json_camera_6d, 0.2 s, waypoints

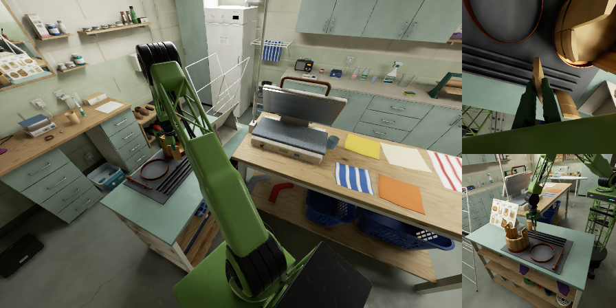R -392 -32 1170, 0 72 69, -9 -69 72, 12. Base. Camera 952, 0 -72 -70
{"arm": {"position": [-0.392, -0.032, 1.170], "rotation": [-0.996, 0.065, -0.066, -0.092, -0.690, 0.718], "gripper": 0.012}, "base": [0.000, 0.000, 0.000]}

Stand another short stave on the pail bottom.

{"arm": {"position": [-0.373, -0.074, 1.214], "rotation": [-0.779, 0.437, -0.450, -0.627, -0.543, 0.559], "gripper": 0.008}, "base": [0.000, 0.000, 0.000]}
